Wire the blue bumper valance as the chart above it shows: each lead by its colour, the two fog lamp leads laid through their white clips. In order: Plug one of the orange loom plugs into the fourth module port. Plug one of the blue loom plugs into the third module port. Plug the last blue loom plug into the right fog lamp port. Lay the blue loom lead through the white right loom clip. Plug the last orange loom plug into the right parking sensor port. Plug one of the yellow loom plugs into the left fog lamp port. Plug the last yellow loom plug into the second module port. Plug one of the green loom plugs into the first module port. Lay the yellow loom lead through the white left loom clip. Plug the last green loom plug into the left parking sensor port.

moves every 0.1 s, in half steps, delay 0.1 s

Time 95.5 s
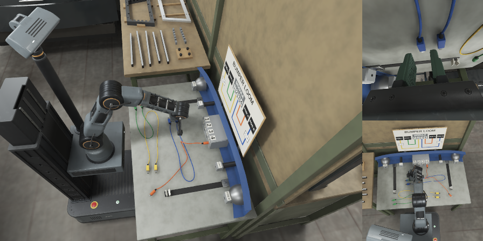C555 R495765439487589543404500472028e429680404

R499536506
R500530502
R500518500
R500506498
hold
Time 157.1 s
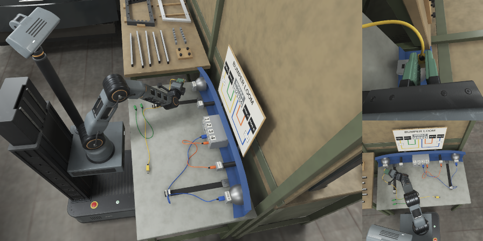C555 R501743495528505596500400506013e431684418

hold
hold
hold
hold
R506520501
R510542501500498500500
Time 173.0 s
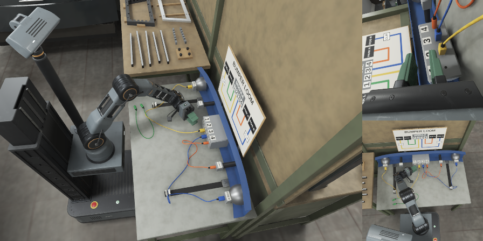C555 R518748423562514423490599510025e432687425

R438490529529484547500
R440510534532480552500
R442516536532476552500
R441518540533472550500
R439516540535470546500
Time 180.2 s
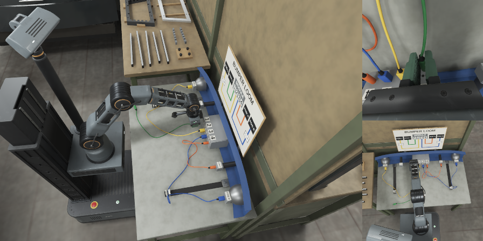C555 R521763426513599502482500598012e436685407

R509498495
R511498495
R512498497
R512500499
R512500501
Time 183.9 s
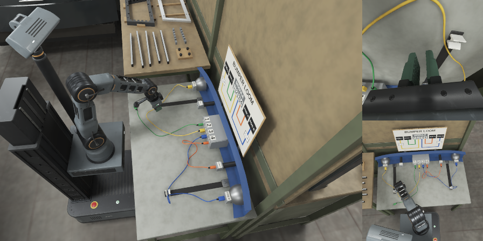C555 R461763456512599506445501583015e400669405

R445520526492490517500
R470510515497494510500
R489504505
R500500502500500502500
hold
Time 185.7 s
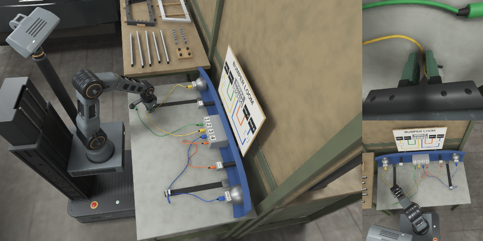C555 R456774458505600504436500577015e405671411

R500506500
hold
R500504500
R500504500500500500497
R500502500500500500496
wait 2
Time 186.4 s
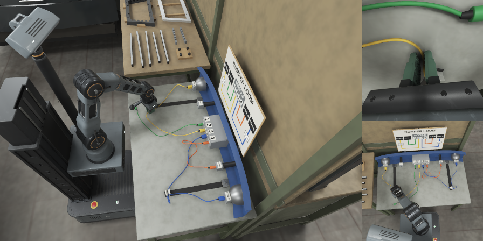C555 R456774458505600504436500577012e405671411

R500502500500500500497
hold
R500502500500500500497
hold
hold
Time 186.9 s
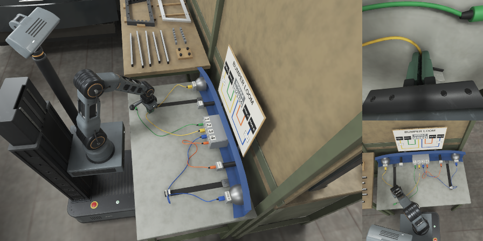C555 R456774458505600504436500577003e405671411

R500478500
R500454502500498500500
R503440508500488500509
R504444515500476500500
R507464527500458500500
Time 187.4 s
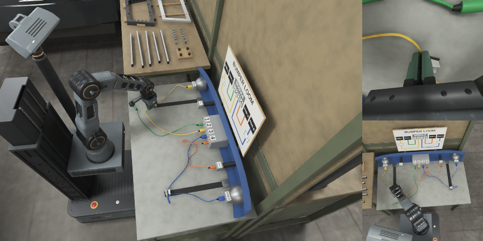C555 R456764460505600505429500571004e401670407

R510486535500446502500
R512498540498438502500
R512500538500438500500
R510500537502438500500
R510502539502440500500
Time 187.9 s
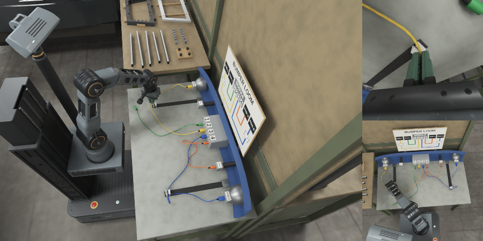C555 R459762469501600506403500524004e406672413

R508508539502446500500
R506516537502456500500
R500524532502476500500
R497526526500492498500
R498516514
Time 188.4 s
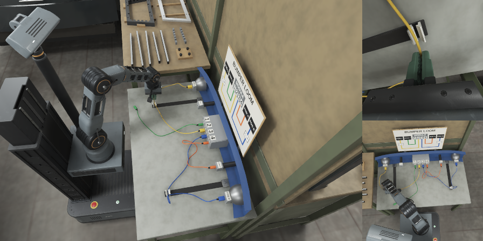C555 R460766479499600507400500492004e411675420

R500504504500500500500
hold
R500500500
R500502500
R500512498500502500500
R500522498
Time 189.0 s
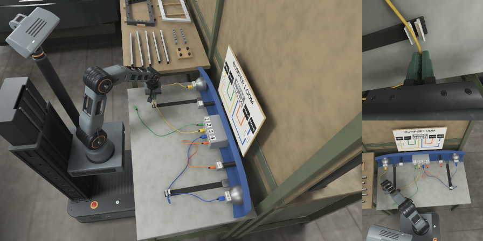C555 R460768479499600507400500492004e411675421

R500526498502504500500
R500524498504504500500
R500520496506502501500
R500518498506502501500
R500510498
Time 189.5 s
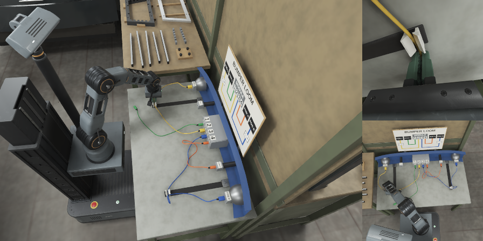C555 R460774479499599510400500495004e413676422

hold
hold
R500500500500500500524
hold
hold
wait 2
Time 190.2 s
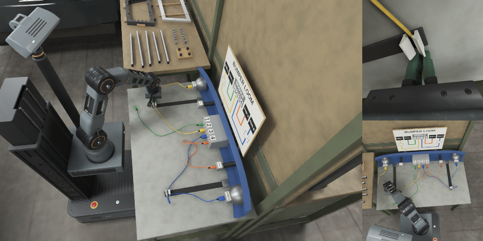C555 R460774479499599511400500495016e413676422

hold
R502500500
hold
hold
R500474500
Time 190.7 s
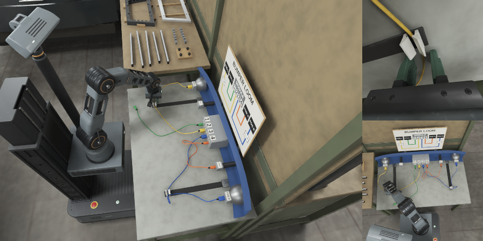C555 R460774479499599511400500495028e413676422

R498444498
R487424492502496496500
R474422485507492493500
R447436468511482487500
R423462453514474483500
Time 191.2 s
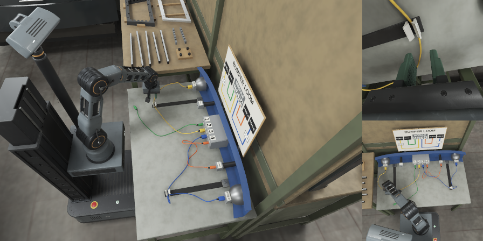C555 R456758476503599514400504491028e401670410

R409496446507472495500
R411522446497472508500
R426532456492474515500
R443528466492480515500
R470518481495490509500
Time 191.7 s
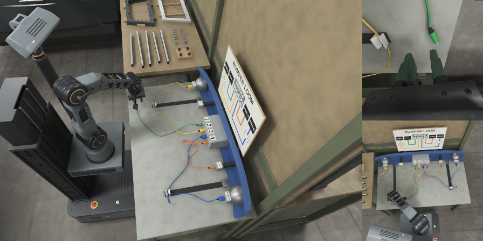C555 R434760463496599516406502466028e390668397

hold
R500500500498500502500
hold
hold
R502510500500488500500
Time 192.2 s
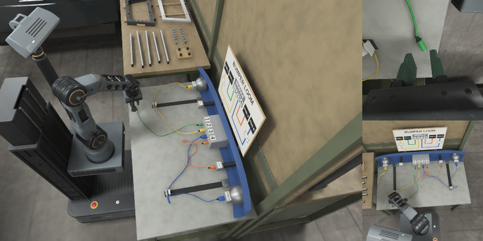C555 R432761462494599514406500465028e390668398

R504522498500476500500
R504532496500468500500
R504534496500468500500
R504534498500476500500
R502532498500488500500
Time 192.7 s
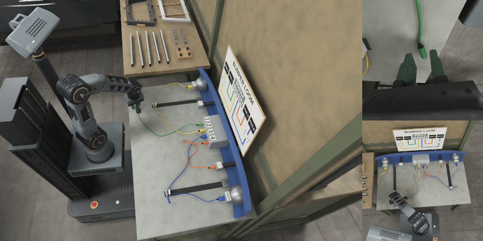C555 R433768461491599513417500444028e395669403

R500528500
R500524500500498500500
R500514500
hold
R500502500
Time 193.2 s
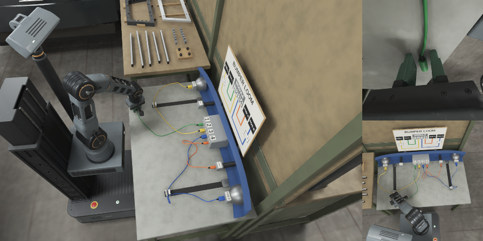C555 R434774461491599512419500441028e397669406

R500502500500500500472
hold
hold
hold
hold
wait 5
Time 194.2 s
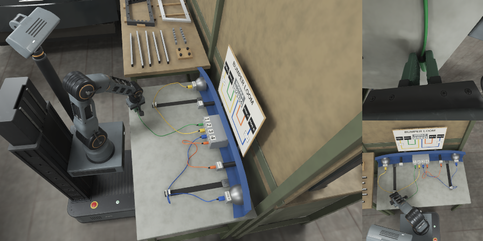C555 R434774461491599512419500441013e397669406

hold
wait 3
R500476500
R504450498500504500500
R525432495503518494500
R547434491503534490500
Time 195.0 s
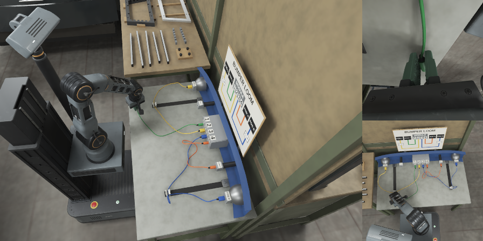C555 R434767461492599513418501443012e393668401

R568454487505550489500
R578476485508558487500
R584488485510562485500
R586490485514564485500
R586490487515564490500
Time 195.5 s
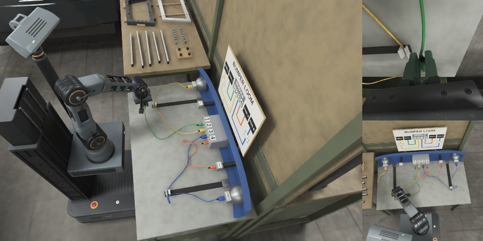C555 R454758458511598519401513489012e393668399

R586492487515564494500
R587496494512564497500
R585498497512564501500
R582502501511566507500
R582504503509566511500
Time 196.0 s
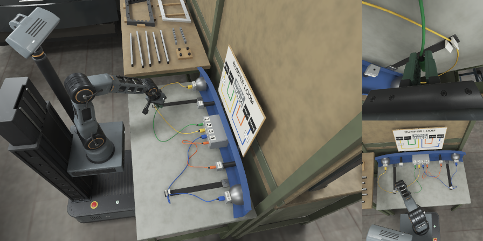C555 R476756455525595520413513547012e403670405

R580508507504564517500
R575508510502564518500
R573510512500564518500
R573510512498562518500
R575516512496556516500
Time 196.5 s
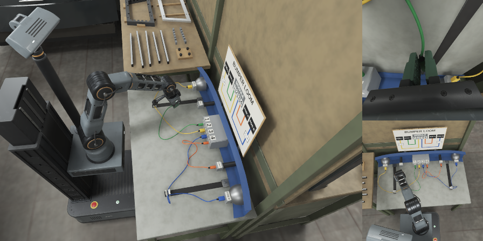C555 R497758458518598509454500589012e422678415

R577518513497548512500
R567522513497530506500
R549520510498512502500
R526514505
R510504501
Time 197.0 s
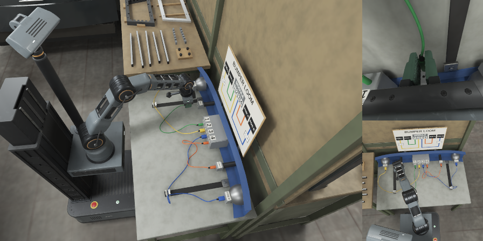C555 R513763461512599502482500598012e436689421

hold
hold
R500500500
R504500498
R509500495
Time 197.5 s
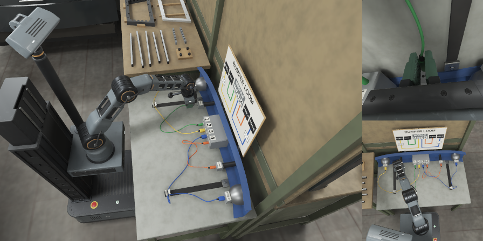C555 R514763461512599502482500598012e436689421

R509498493
R509498495
R510500497
R512500497
R512498499502500498500
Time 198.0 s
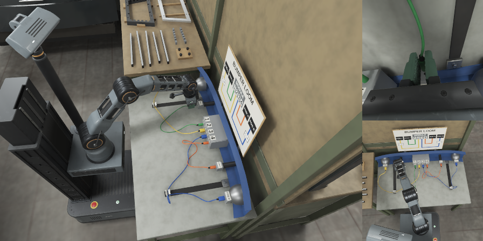C555 R517763459512599502481500598012e438691421

R512498501
R512500503
R512500503
R512500503
R514500504
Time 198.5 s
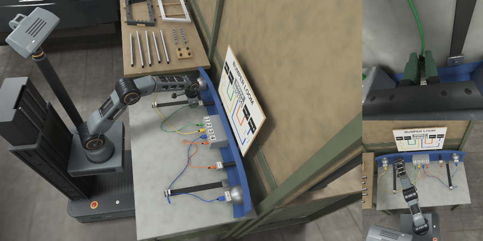C555 R519763460512599503482500598012e440692422

R516500504
R516500504500500498500
hold
hold
R508500503500500498514
R506498503500500498513
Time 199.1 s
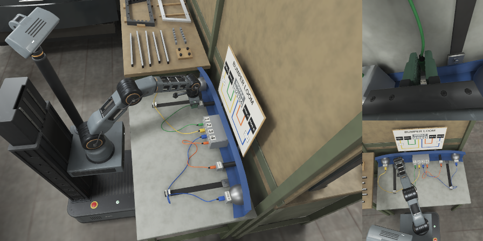C555 R521763460512599502482500598012e441694422

hold
hold
R500500500
hold
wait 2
R496476500
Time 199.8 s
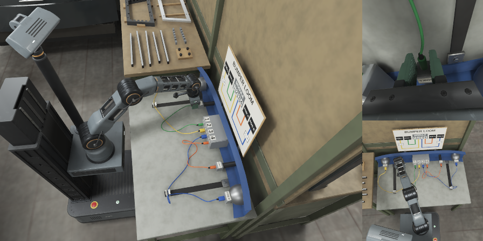C555 R521763460513599502482500598025e441694422

R486450496
R463432488500500498500
R442430475500500498505
R426434456503500494500
R422446439503500492509
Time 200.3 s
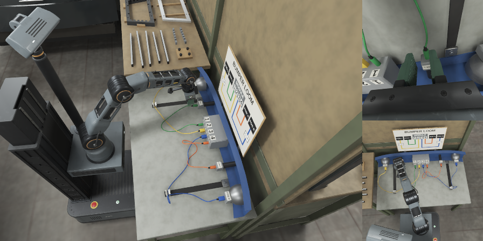C555 R510747455516599503482500598028e428681416

R421452431503500490500
R423454429503500490504
R422454427501500490500
R422456427501500490504
R422454427503500490500
